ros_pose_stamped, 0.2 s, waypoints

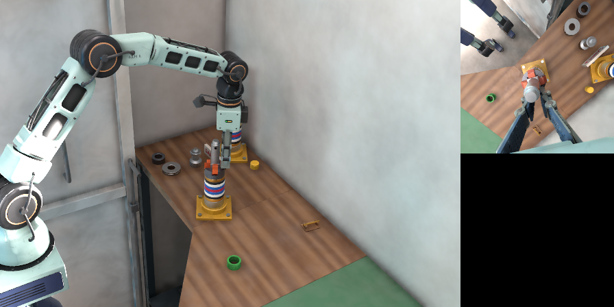R 604 44 183, -2 1 -100, 51 86 0, 14. Base. Camera -77 -1026 1092, 45 69 -57, 85 -52 4
pose: {position: {x: 0.6043, y: 0.0441, z: 0.1829}, orientation: {x: -0.265, y: -0.964, z: -0.002, w: 0.010}}
gripper: {position: 0.0144}
base: {forward: 0.0000, left: 0.0000, turn_left: 0.000}

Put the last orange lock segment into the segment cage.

pose: {position: {x: 0.6043, y: 0.0441, z: 0.1819}, orientation: {x: -0.265, y: -0.964, z: -0.002, w: 0.010}}
gripper: {position: 0.0246}
base: {forward: 0.0001, left: 0.0000, turn_left: 0.000}
